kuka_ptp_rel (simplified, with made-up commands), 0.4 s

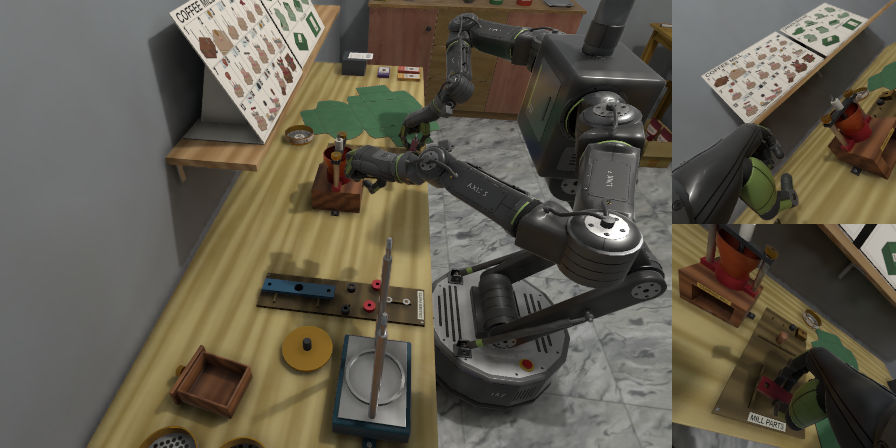R joints 86 55 -111 141 32 -84 105, 369 -186 87, 1 1 -100, 98 -18 0, 16, tips 15 30 124, 24 60 125, 5 61 125, -10 42 57, -22 41 52. L joints 75 74 -82 123 42 -28 46, 510 212 218, 44 -24 -87, -76 41 -50, 12, tips 17 -27 106, 18 -66 108, 6 -44 74, -10 -40 66, -22 -39 60. Torso joints 360. Base. Camera 448 977 760, 11 -74 -66, -99 -14 0

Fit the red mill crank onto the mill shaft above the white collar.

R: PTP_REL {A1 5.85, A2 -9.32, A3 8.34, A4 -10.75, A5 13.74, A6 0.43, A7 -7.10}
R: GRIP(1.6)
R: SET_ring({ring_x -0.4, ring_y 1.0, ring_z -0.8})
R: SET_little({little_x -0.4, little_y 0.9, little_z -0.8})
L: PTP_REL {A1 0.00, A2 0.07, A3 0.05, A4 0.15, A5 -0.07, A6 -0.07, A7 0.08}
L: GRIP(12.9)
